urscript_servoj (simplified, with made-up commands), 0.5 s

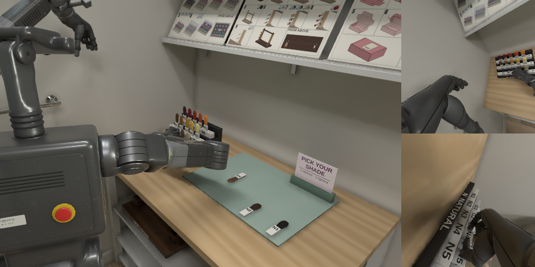R joints 51 65 -59 101 -5 -67 14, 569 -516 67, 25 -91 -34, 96 26 0, 10, tips 17 29 107, 18 64 108, 7 45 62, -10 43 55, -22 42 51. L joints 136 -9 -69 39 89 -90 25, 512 -123 508, 7 -4 -100, -86 50 -8, 96, tips 15 12 123, 21 -106 124, 4 -106 125, -13 -107 122, -28 -104 102. Torso joints 222. Base. Camera -660 -179 650, 87 -30 -39, -31 -95 3
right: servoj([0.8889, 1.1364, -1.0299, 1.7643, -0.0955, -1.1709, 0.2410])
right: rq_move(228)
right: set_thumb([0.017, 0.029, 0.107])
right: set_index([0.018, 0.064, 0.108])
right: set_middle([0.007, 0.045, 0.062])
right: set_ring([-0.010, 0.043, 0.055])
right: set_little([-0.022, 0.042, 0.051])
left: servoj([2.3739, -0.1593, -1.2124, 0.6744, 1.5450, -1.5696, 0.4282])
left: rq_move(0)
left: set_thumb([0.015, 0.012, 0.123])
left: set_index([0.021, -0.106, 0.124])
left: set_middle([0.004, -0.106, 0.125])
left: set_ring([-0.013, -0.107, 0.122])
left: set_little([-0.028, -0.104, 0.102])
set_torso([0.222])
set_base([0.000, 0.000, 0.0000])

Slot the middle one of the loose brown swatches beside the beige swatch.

right: servoj([0.8869, 1.1339, -1.0290, 1.7667, -0.0877, -1.1738, 0.2412])
right: rq_move(214)
right: set_thumb([0.017, 0.025, 0.107])
right: set_index([0.017, 0.068, 0.108])
left: servoj([2.3741, -0.1598, -1.2124, 0.6733, 1.5451, -1.5695, 0.4276])
set_base([0.000, 0.000, 0.0002])
